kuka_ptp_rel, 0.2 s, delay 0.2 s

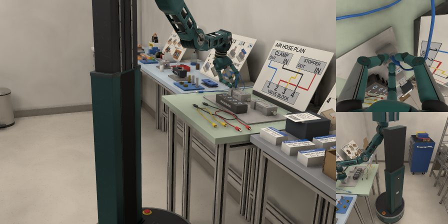R joints -76 36 58 10 -90 81, 257 496 71, 51 4 -86, 85 -13 50, 17, tips 0 -17 152, 14 8 153, -14 8 152. Torso joints 791. Base. Camera 760 -1366 535, -40 86 -31, 90 43 1

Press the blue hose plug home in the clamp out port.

PTP_REL {A1 3.29, A2 3.63, A3 -5.66, A4 6.14, A5 -2.23, A6 -2.40}
GRIP(16.9)
SET_thumb({thumb_x 0.0, thumb_y 5.8, thumb_z -1.3})
